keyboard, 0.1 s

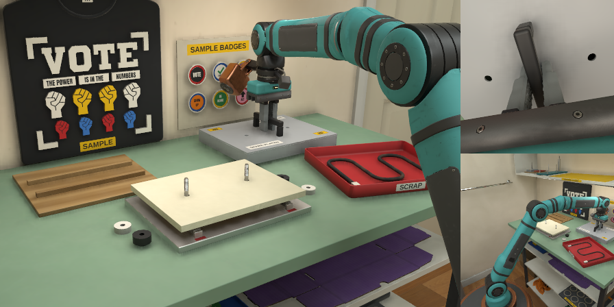R 105 379 1273, 0 100 0, -83 0 -56, 14. Camera 432, 1 34 94, 100 -2 0

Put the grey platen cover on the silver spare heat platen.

> a6 r10 s21 x14
